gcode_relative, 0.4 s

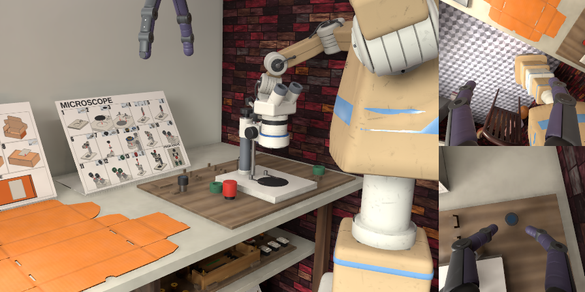R 450 -563 97, 33 -27 -90, -62 -78 1, 49, tips 0 -33 146, 0 32 147. L 350 290 438, 0 0 -100, 0 -100 0, 126, tips 0 75 146, 0 -74 147. Base. Camera 47 904 452, 33 -91 -24, -94 -34 1

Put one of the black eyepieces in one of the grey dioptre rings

T1 G91 G1 X2.3 Y-1.9 Z-5.3 A0.1 B-0.3 C0.0 S49.1
T2 G91 G1 X0.1 Y0.3 Z-0.1
